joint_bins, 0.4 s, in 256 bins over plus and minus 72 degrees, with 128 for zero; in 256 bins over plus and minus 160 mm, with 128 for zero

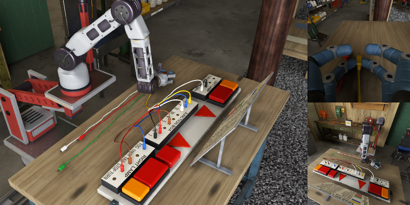R joints -13 43 129 93 74 -82, 667 335 880, -13 95 -26, 99 14 0, 20, tips 18 -18 131, 18 18 131, -18 11 144, -18 -11 144. Torso joints 353. Base. Camera 1449 -960 1807, -45 67 -60, 83 56 1

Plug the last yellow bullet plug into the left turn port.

128 120 119 112 132 173 39 128 128 128 128 128 128 128 128 128 128 128 128 128 128 128 128
